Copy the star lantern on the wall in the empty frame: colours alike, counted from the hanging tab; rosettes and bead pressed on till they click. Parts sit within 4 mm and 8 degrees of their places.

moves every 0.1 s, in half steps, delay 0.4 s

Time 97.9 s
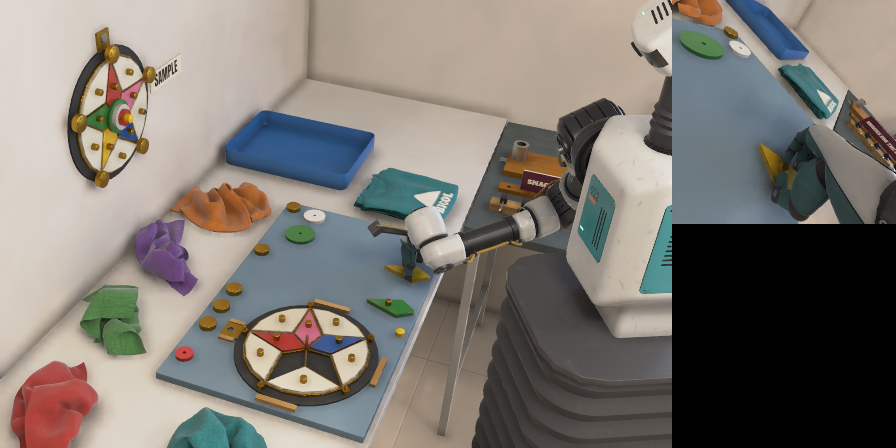C534 R554779621499600500503500600003t517532607i519558608m506544574r490540566l479539559e633715602

R492468484501488502500m500500497r500500497
R486462473501480502500t500504499i500495498m500500497l501501498
R478464462501468502500t500503499m500500497r500500497l500500498
R475466454501462502500m500500497l500500498
R472472449502458504500m500500497r500501497l500500498
R471476447502458504500l500501498
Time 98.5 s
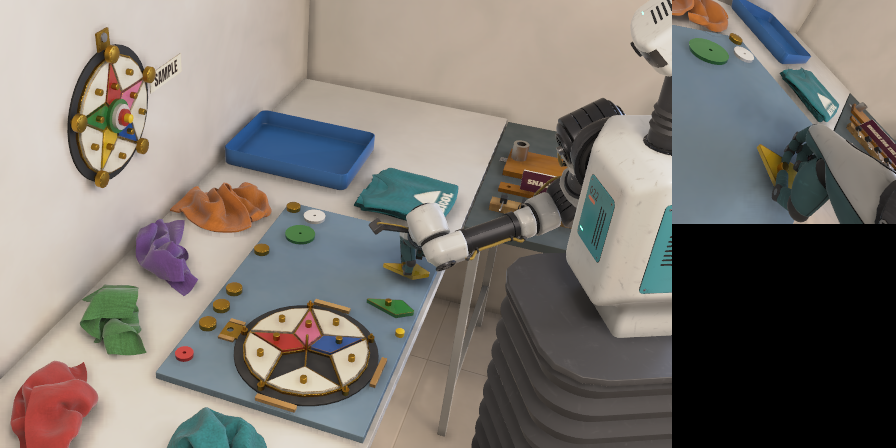C534 R553775619499600500498500600002t518534606i520558608m506544569r490540562l479539556e633714603

R472480449500458504500
R472482449500458504500
R474486448500458504500m500501499r499501499l500501500
R472488449500456504500
R472488449500456504500
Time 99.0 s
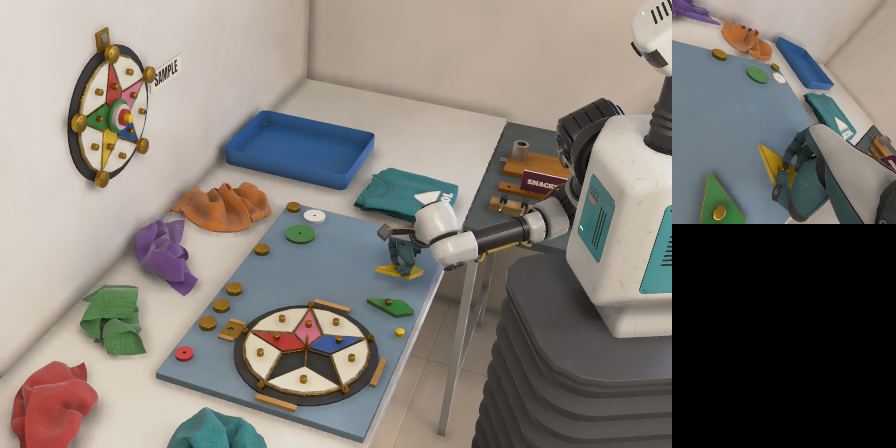C534 R547768609497600501466498594002t518534606i519558608m506544565r490541558l479540553e637715600

R472488449499458503500
R472490449499458503500l500500499
R471490447497458504500
R472492449497458504500
R472492449497458504500
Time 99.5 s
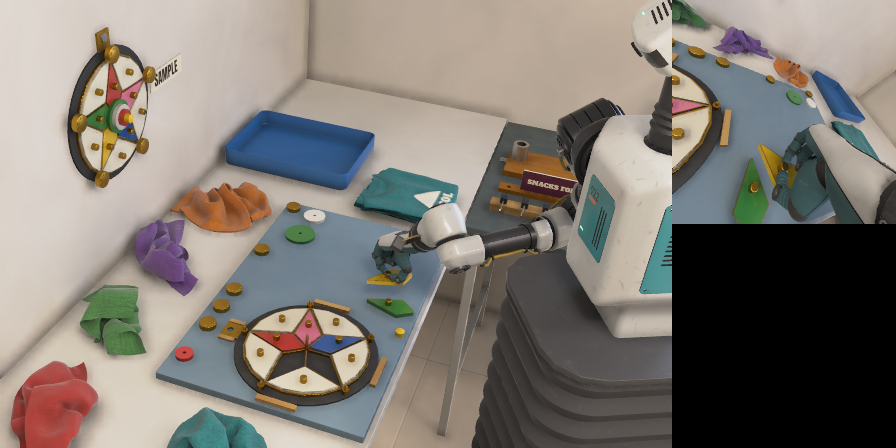C534 R541766597493600499435496576003t518534606i519558608m506545564r490542557l478541552e640718594

R470494450497458504500
R472494449497458504500
R472494449497458504500t501504498i501494497m500500499r500501500
R472494449497456504500t501505497i501493496r500501499
R470496450496458502500t501506497
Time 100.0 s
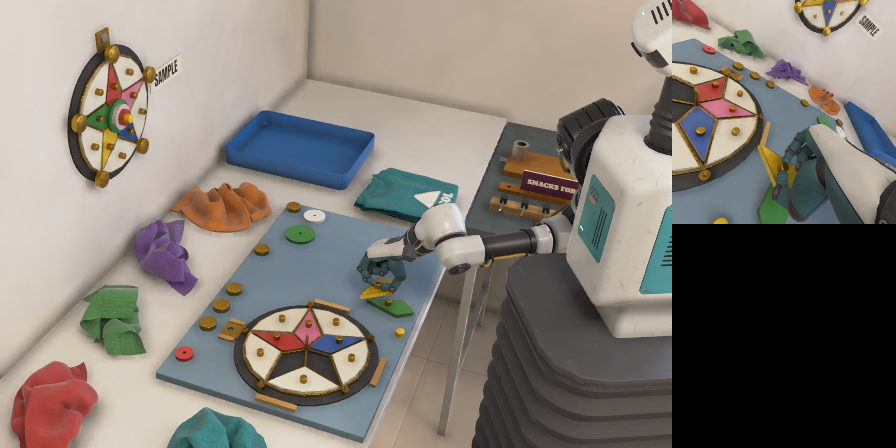C534 R534764585492600495413495549003t518534606i519558608m506545564r490542557l478541552e639721590

R470496450495458503500t500507497i501492496
R470498450495458503500i502491495
R472498449496458502500
R472498449496458502500t501508496
R472498449496456502500l500501499
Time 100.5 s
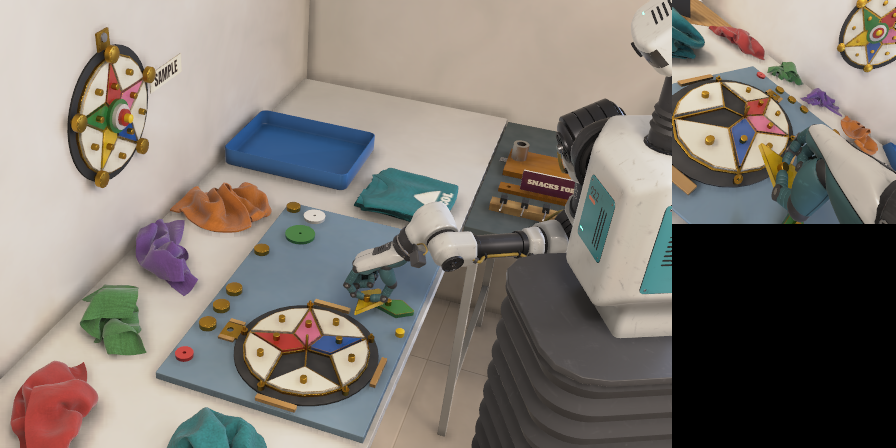C534 R528763573492599490401494516002t518534606i518557608m506545563r490543556l478541551e635724587

R470500450496456502500
R470500450496458500500
R472502449496458500500
R472502449496458500500
R472504449496458500500
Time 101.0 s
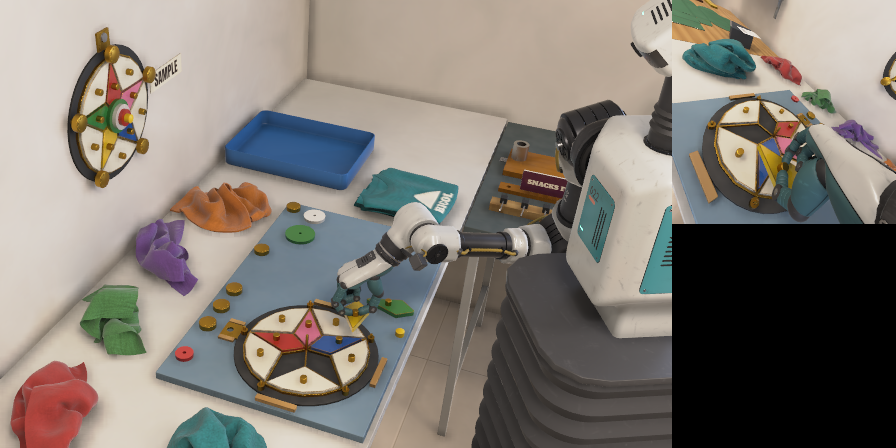C534 R521763561495599485402492480002t518534606i519557608m506545563r490543556l478542551e627727585

R470504450496458500500
R472506449496456500500
R472508449496458500500
R476512456496464500500
R479514463497470499500t501506497i501492495
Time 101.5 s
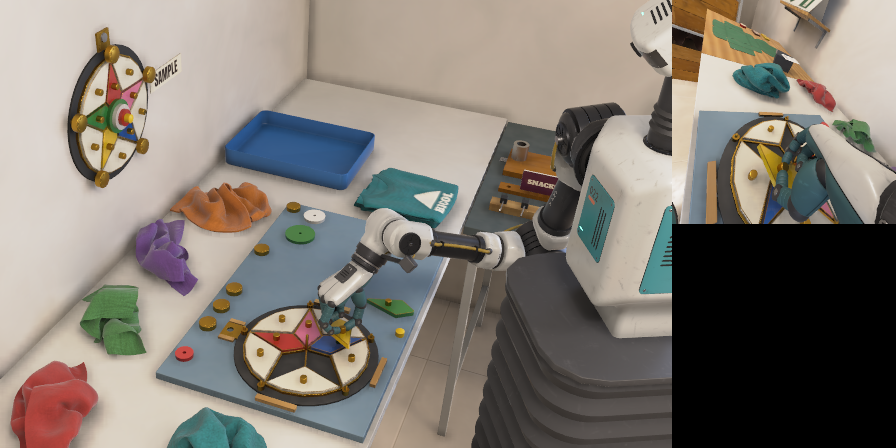C534 R515765549501598481415491448002t518534606i519557608m506545563r490543556l478542551e614730579

R486514473497478499500t501505498i501493496m500500499
R493512481499486498500t500502499i500496498
R498508492500494500500m500500501l501499501
Rr500500501
hold
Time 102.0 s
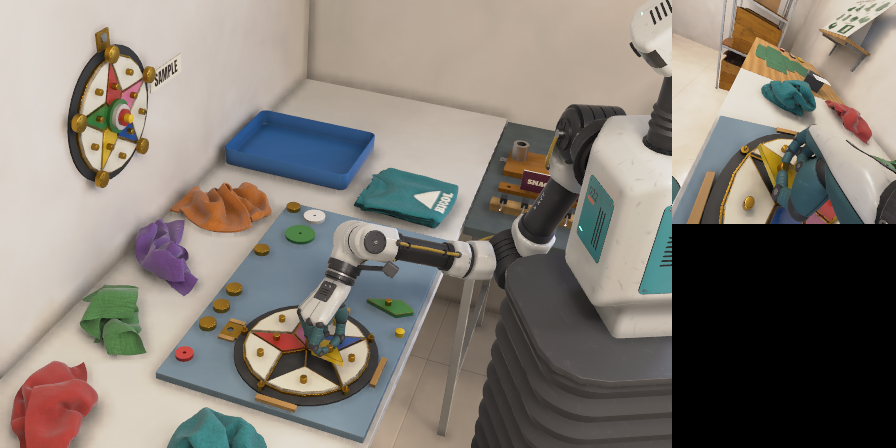C534 R509768539508598480435490425002t518534606i519557608m506545563r490543556l478542551e599731571

hold
R501498497
R501504497
R500516500500498500500
R499522503
R499520503
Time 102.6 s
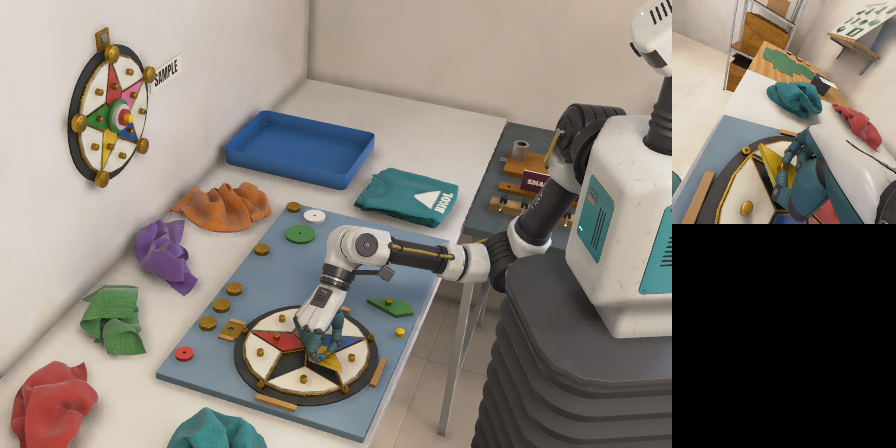C534 R508770537509598480438489422003t518533606i518557608m506545564r490543557l478541551e596731569

R497512504501500502500
R493506508504500504500
R495504507511500508500
R499506503519500511500
R504508496522500513500
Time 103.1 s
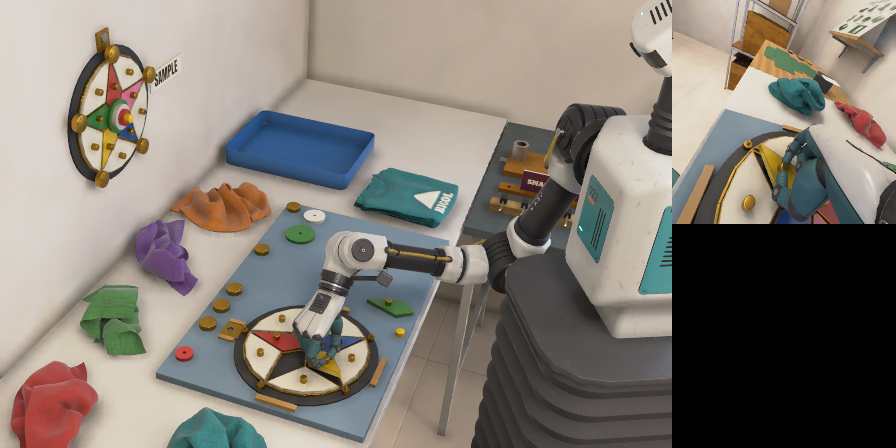C534 R508774538509598480439490422003t518533606i518557608m506545564r490543557l478541551e596731568

R505510493522500516500t500503499i501494497
R504508494517500512500i501495497
R503504496
hold
hold
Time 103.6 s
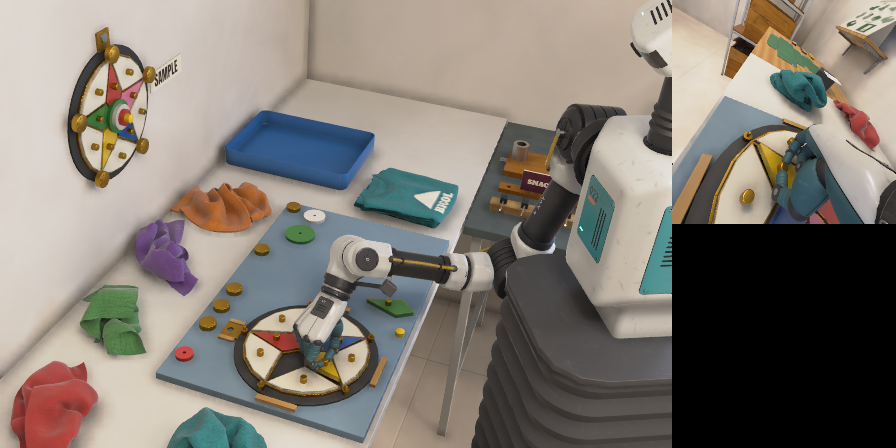C534 R507776539501600492440494421003t518534606i518557608m506545564r490543557l478541551e598732564

hold
Rt500501499i501498499
R501496497t500500501i500499500
R501494497t500498501i500502500
R501492497t500495502i499504500
R501484497t499491500i498511499m500499503r500500502l500500502
R503474501m500499506r500498503l500499504
R507456510500506500500t499497499i499505500m500500506r500499503l500499503
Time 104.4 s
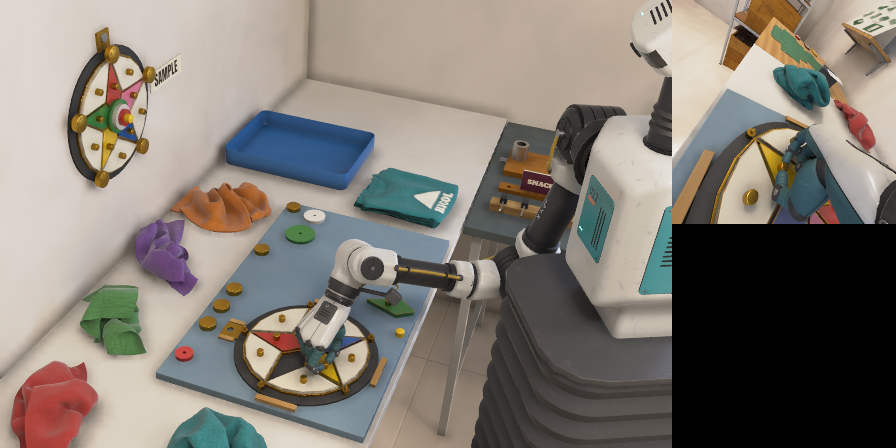C534 R508777539497600497440496420003t518533607i519558608m506545564r490543557l478541551e600733560

R517446525500512500500t500501499m500500506r500497504l501498503
R540448556502528499500m500500504r500498504l501499503
R558460585502540499500m500500503l501499504
R569474602501548497500r500500502l500500502
R571484605501550497500r500500502l500500502
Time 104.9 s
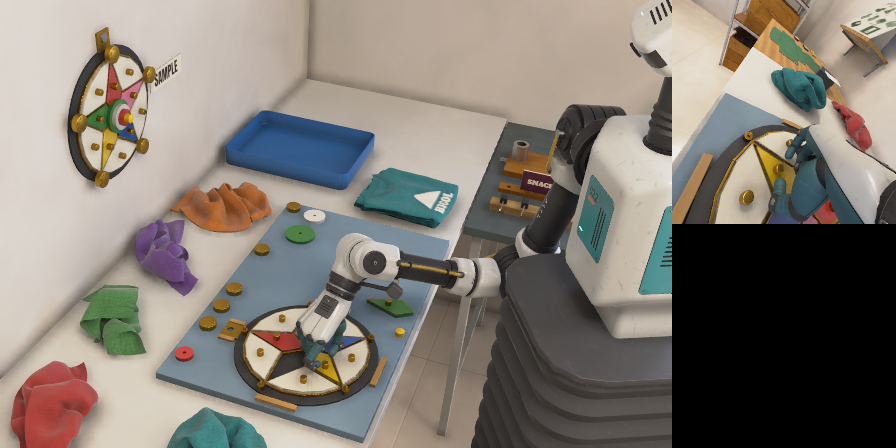C534 R508773539497600497439496421017t517524607i517569608m506544569r490541560l478540555e601733561

R572494607501552497500
R571502605501552497500r500501501
R571510605501552497500r500501501
R569518602503550496500
R559526587502542499500
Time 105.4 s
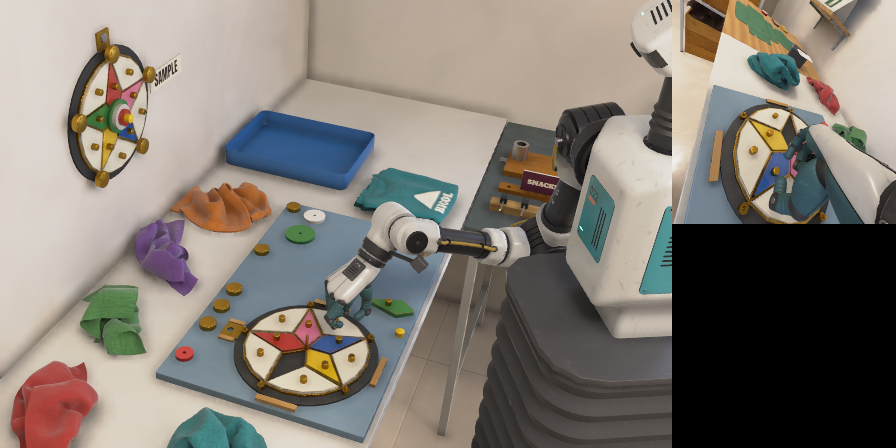C534 R521764559498600499417498444015t517526606i517568608m506544574r490539565l478539559e619727585

R545532567502534499500
R528532542502522499500
R514528522501512497500
R504516507
R498506501500502500500
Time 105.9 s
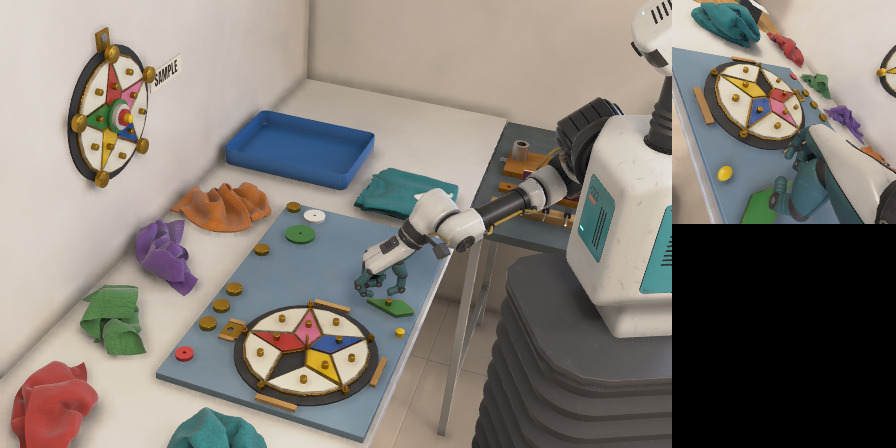C534 R537768585499600500402499482015t517526606i517568608m506544574r490540566l478539560e635701615

hold
R499498498
hold
hold
R498514496t500505500i501494500
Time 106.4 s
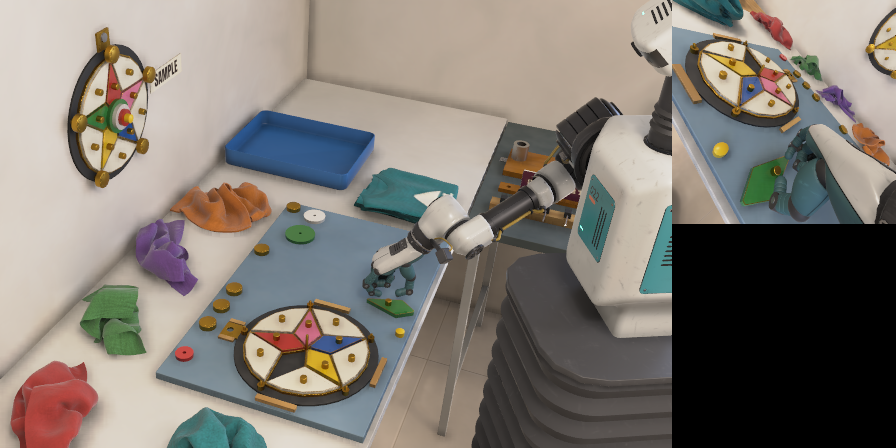C534 R541773591500600500400500492015t517526606i517568608m506544574r490540566l478539560e638699615

R499528494
R499530494i501494500
R500520496i500494500
R499510498t500501500i500494500
Rt500502500i501494500
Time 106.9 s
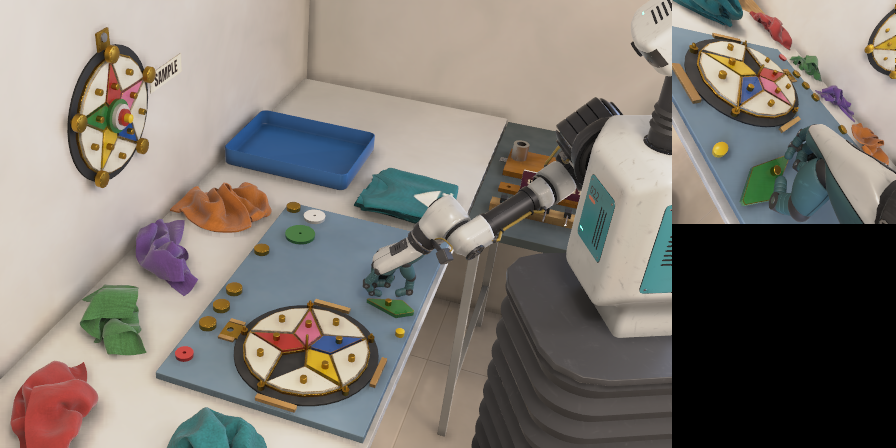C534 R541774591500600500400500492014t517527607i517567608m506544574r490540566l478539560e639700614

Rt500503500i500500499
Rt500500499i500499499
Rt501503498i501496498m500500499r500500499l501500499
R499498498t501505497i501492497m500500497r500500497l501500497
R499490498t501508497i502491496
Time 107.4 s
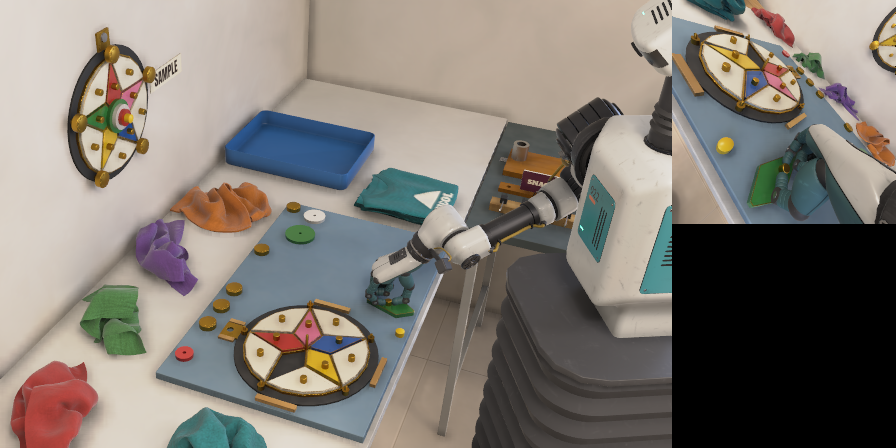C534 R541779590500600500400500492004t517531607i518558608m507544574r490540566l478539560e640706609

R496478496502498499500m500500497r500500497l501500497
R487458488500492500500i502490495m500500497r500500497l501500497
R478442478501486502500t500508496m500500497
R461434459500474504500m500500497r500500497l500500498
R447438444501466506500m500500497l500500498
R437446438502460508500m500500497r500501497l500501498
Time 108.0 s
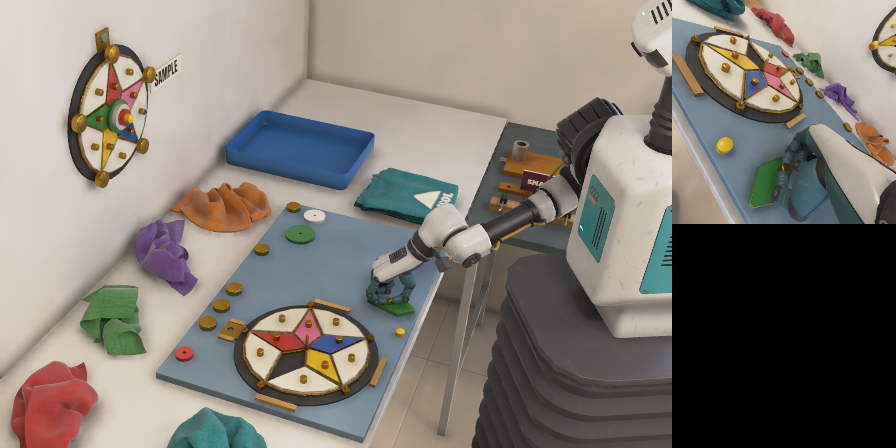C534 R541777590500600500400500492002t518533606i519557608m507544571r490540563l479539557e640704610

R436458436500458509500
R437468438500458509500m500500497r500501498l500501499
R437476438497458508500
R436480436497456508500
R437484438497456508500t501507496m500501499r499501499l500501499
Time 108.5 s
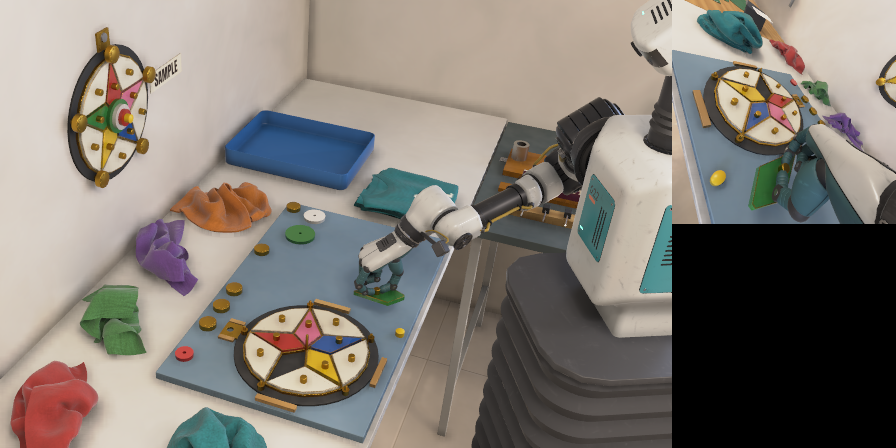C534 R532764581496600501405496471002t518533606i519557609m507544566r490540559l479539553e632703614

R434488437497456508500
R435492439497458508500
R437496438496458509500r500502499
R438498439496458509500
R438502439495458507500
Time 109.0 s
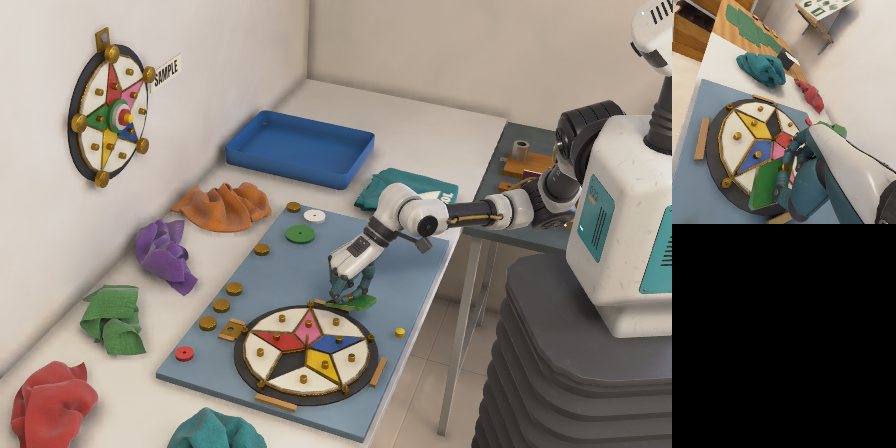C534 R517759566489599497421490439002t518533606i519557609m507544563r490541557l478541552e617718601

R438506439495458507500
R438512439494458505500
R439520441494460505500
R450532449496466504500
R464542460496474504500
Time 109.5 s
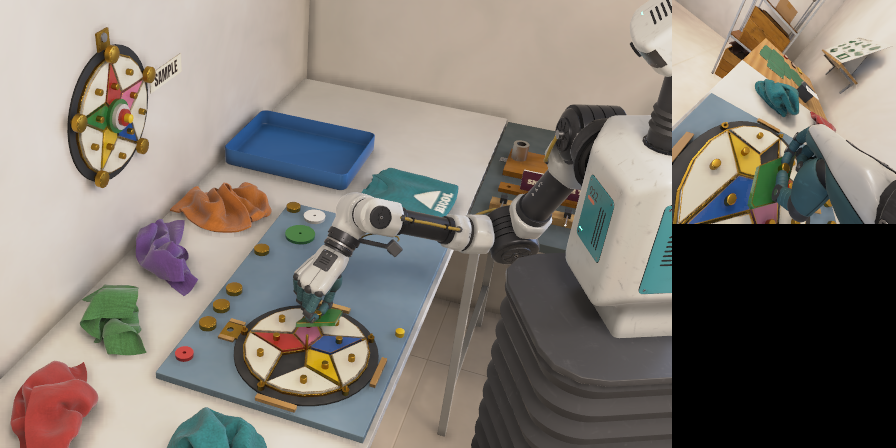C534 R501758551485598489448483416003t518533606i519557609m507545562r490543556l478541551e597726583

R482540478497486504500
R495530491
R503516501
hold
hold
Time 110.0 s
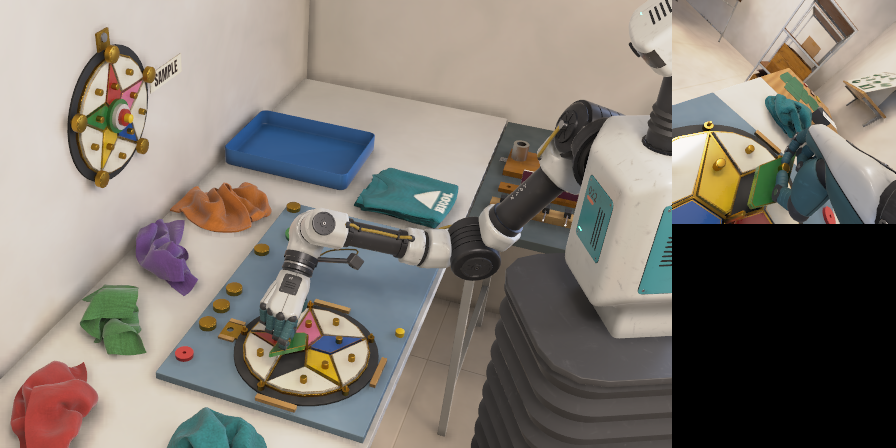C534 R488765538487597480477477405003t518533606i519557609m507545562r490543556l478541551e577724568

hold
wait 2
R504496498
hold
R504496498
hold
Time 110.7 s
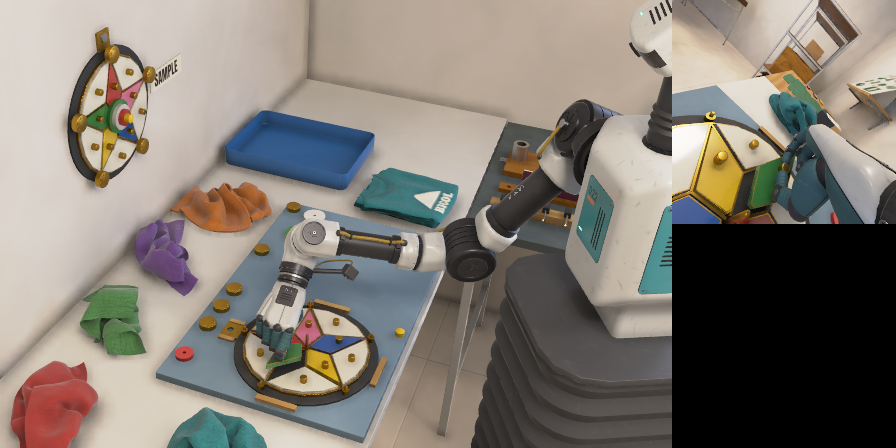C534 R487770537486597479479477405003t518533606i519557609m507545562r490543556l478541551e575723566

hold
R504510498499502498500
R504522500499506498500
R505522502
R505514502502502499500
R507506505504500498500
R511504508508500494500
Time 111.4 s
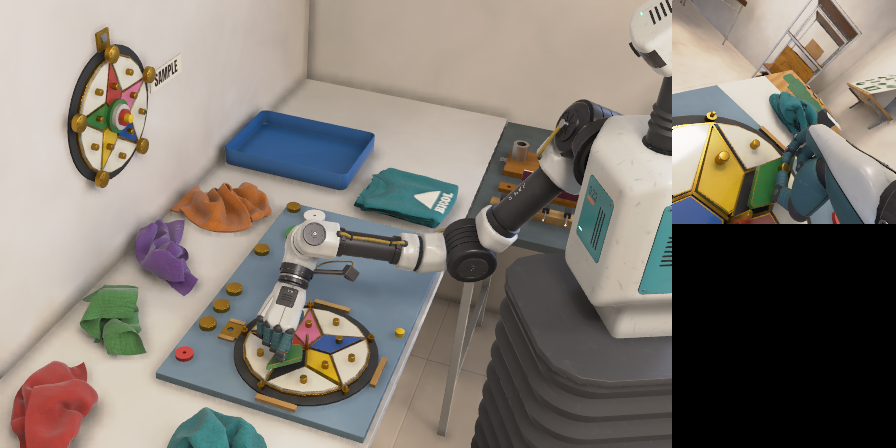C534 R488771537487597479478476405003t518533606i519557609m507545562r490543556l478541551e575724566

R507506505514500488500
R501508497520500486500
R499512494521500485500
R499510494520500486500
R500504496
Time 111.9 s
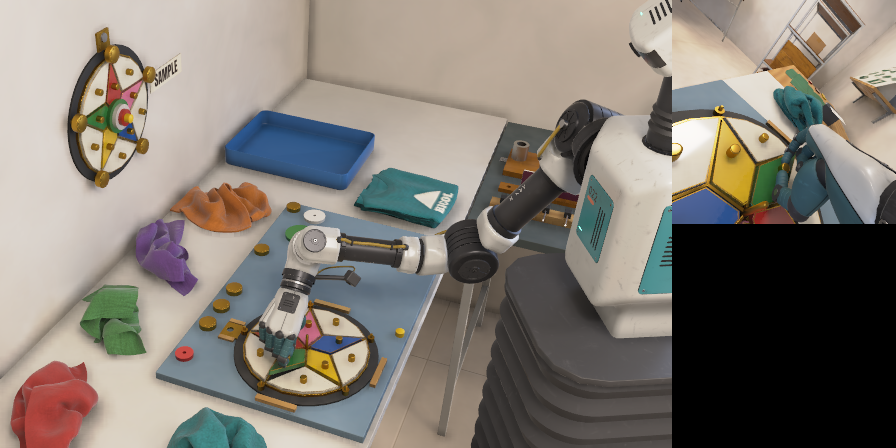C534 R489775539489598482475480405003t518534606i519557609m507545562r490543556l478541551e576724566

hold
hold
Rt501505498i501492496
Rt500502499i500497498
R502496499t500499500i500501500
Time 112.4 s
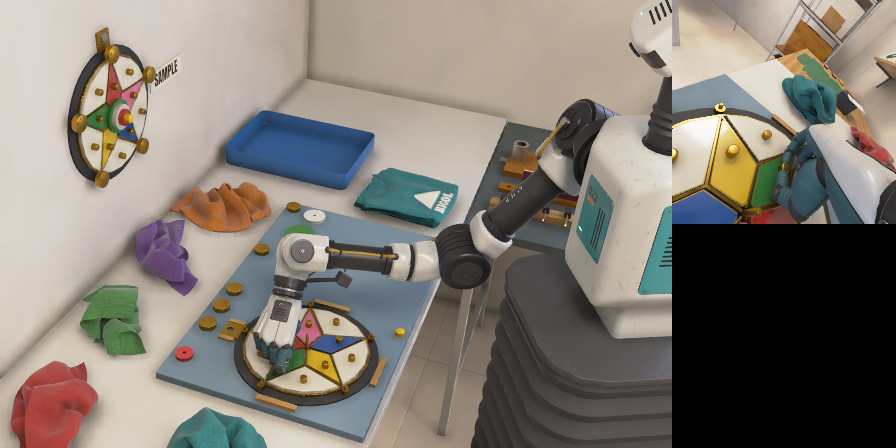C534 R489777539499600495474495404003t518534606i519557609m507545562r490543556l478541551e571722559

R502494499t500497500i500503500
R502484499t500494500i500505500
R503472501t500492500i499510499m500499505r500498504l500500503
R502450508502504499500t500497500i499507499m500498507r500499503l500499503
R504434521502508499500m500499508r500498506l501498506
R504420547502516499500i499500500m500500506r500499504l500499503
R504418574502524499500m500500505r500500504l500500503
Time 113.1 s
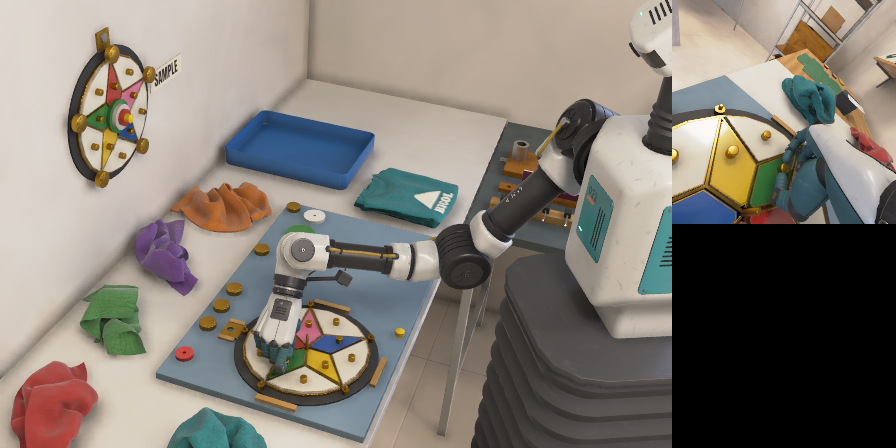C534 R489776539499600495474495404010t518529606i519562609m507545562r490543556l478541551e571722559

R505432598504532500500t499500500r500500502l500500502
R507454611504536498500r500500502
R507482606504536498500r500500502
R504502597504532498500r500500502l501500501
R504520565504522498500r500499501
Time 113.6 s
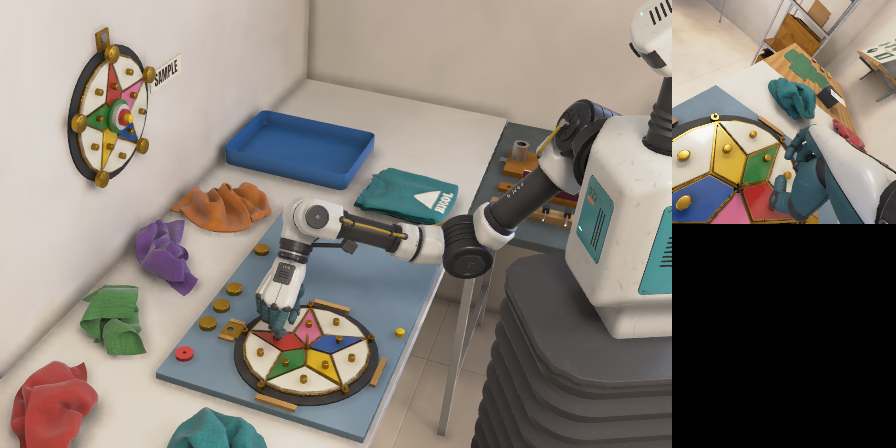C534 R489760550499600497462497407013t518527606i517567608m507543573r490541563l478540557e574722568

R503526541502514499500r500499501
R502518517
hold
hold
hold
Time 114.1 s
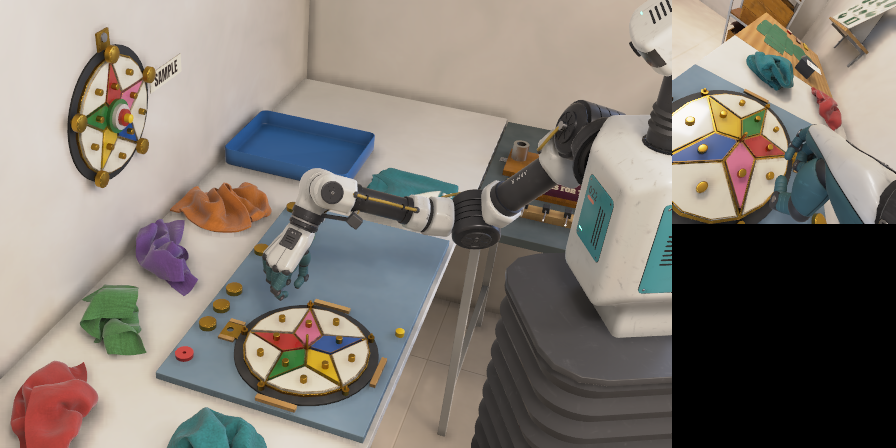C534 R490759572500600500441500420013t517527606i517567608m507543574r490540566l479540559e580719586

hold
R501494497e500504504
Re499512507
Re499520512
Re498524514
Re497528517
Re497530520
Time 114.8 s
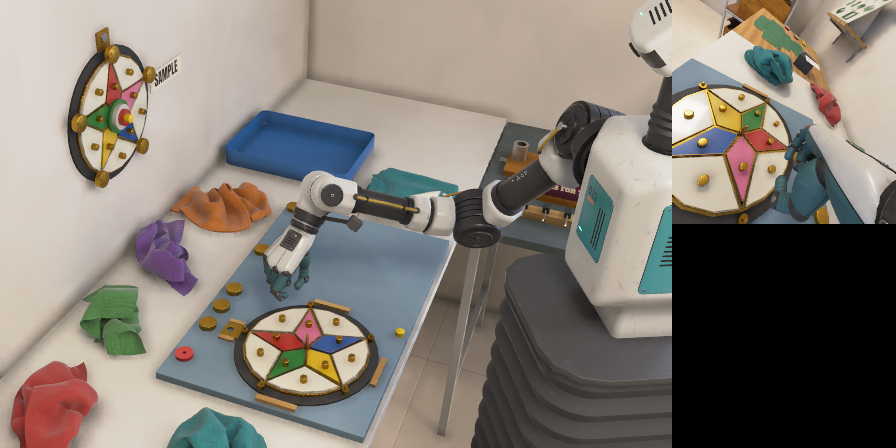C534 R490761574500600500439500421013t517527606i517567608m507543574r490540566l479540559e581719587

Re495532521
Re493532521
Re493532521
Re493528521
Re494524519
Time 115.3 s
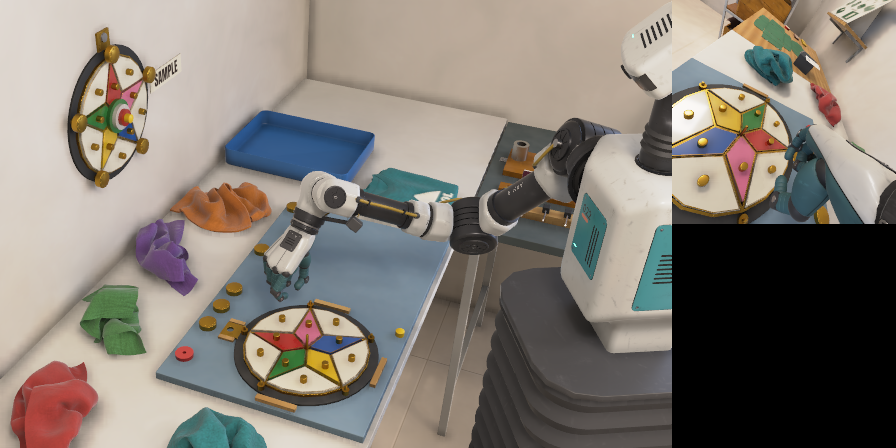C534 R490761573500600500439500421013t517527606i517567608m507543574r490540566l479540559e581725590

R502496499e495520516
Re496516513
R504498498
hold
hold
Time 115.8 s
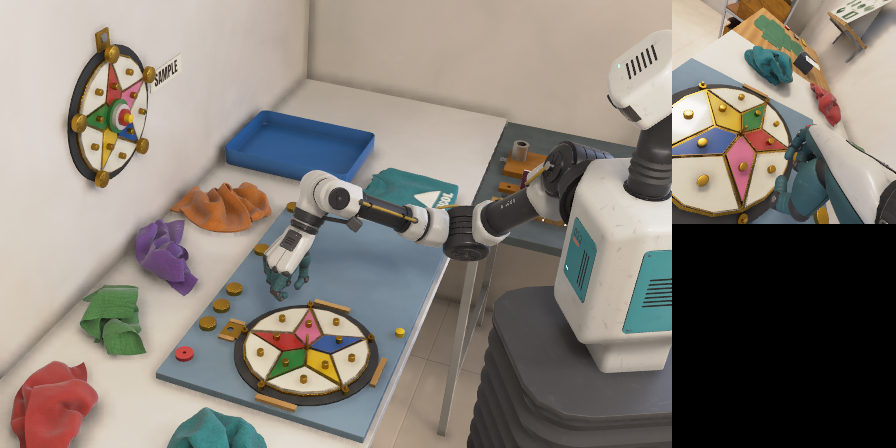C534 R490761574500600501439500421013t517527606i517567608m507543574r490540566l479540559e579733594

hold
R501500497
hold
hold
Rt500500501i500501502
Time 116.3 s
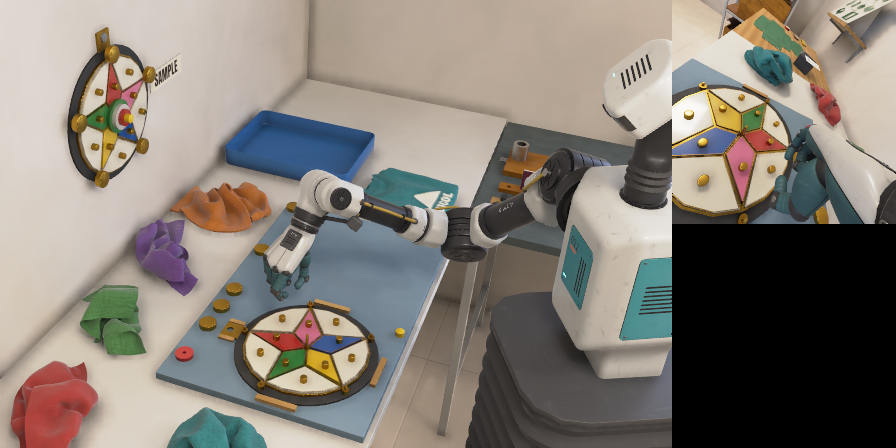C534 R490761574500600500439500421013t517527606i517567608m507543574r490540566l479540559e579735596

Rt501495508i499507510
Rt501482516i497521516
Rt501472516i498529513
Rt501469508i500528505
Rt498480501
Rt497491499i501507499
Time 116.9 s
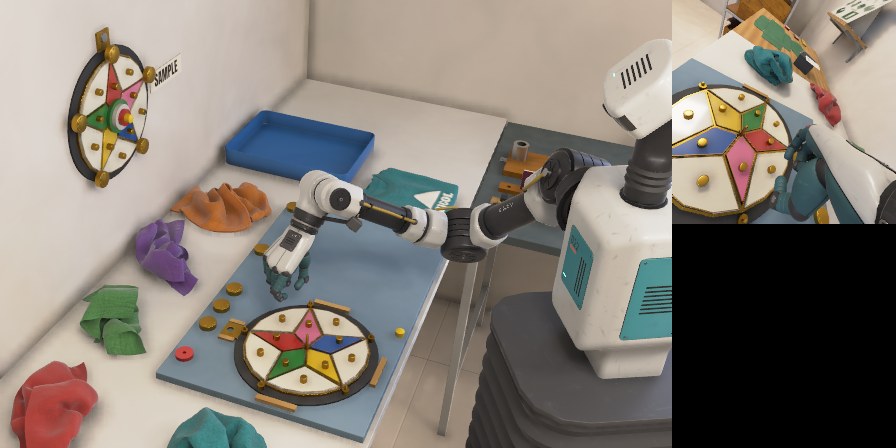C534 R490761573500600500439500421016t517526609i517570612m507543574r490540566l479540559e579735596

Rt497496499
hold
hold
R503486505500502500500t500509501i500490502
R502478517500504500500t500503501i500497501
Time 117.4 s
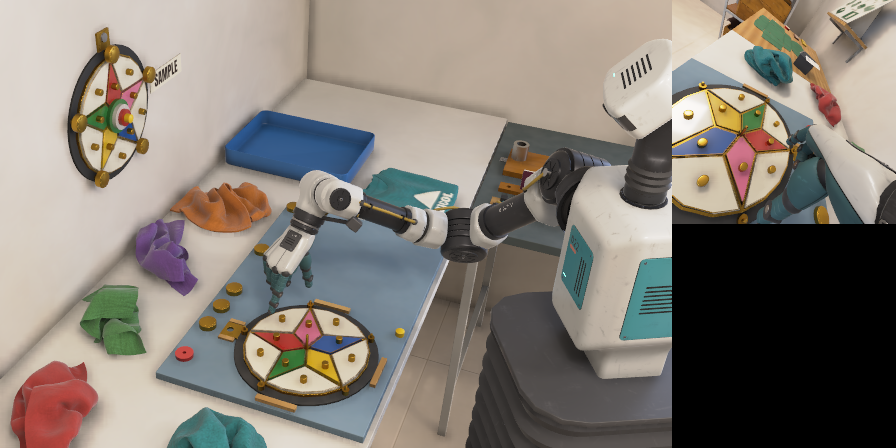C534 R490761573500600500439500421070t516490624i516606624m507543574r490540566l479540559e579735596

R504470543500512500500t500510502i500490502m500500498r500500498l500500499
R505472567500518500500t500504500i500500499m499500500r500501500l500499501
R505474598500526500500i499501499r500500501
R504480619500532500500i499505498m500500501r500500501l500500501
R506488631500534500500
R506494631501536502500
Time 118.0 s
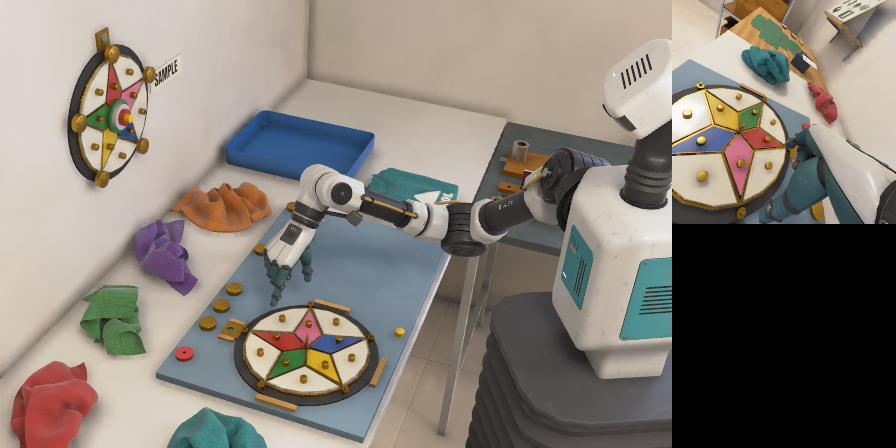C534 R490758577500600500437500423061t515494625i516597626m507543574r490540566l479540559e579732600

R506500631501536502500i500506498
R504504632500536500500t500507501i500502500r500500499l500500499
R504510632500534500500t500501500i500505498r500500499l501500500
R504518632500534500500t500499500i500503499r499500500
R507528629503534501500i500500499r500500501
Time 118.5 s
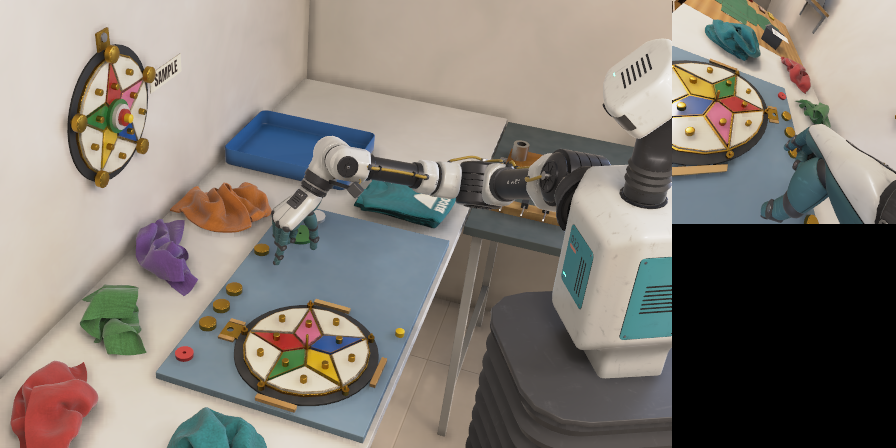C534 R491755605500600500419500441055t515498624i515593627m506543574r490540566l479539560e588715619

R506536623503534501500t500504501i500497501r500500499
R506546600503528501500t500499500i500499500r501500500
R503552572500520500500t500503500i500498500l500500499
R502548539t500508500i500492501m500500497r500500498l500500498
R501536515502504499500t500515500i500486501r499500497l500500497
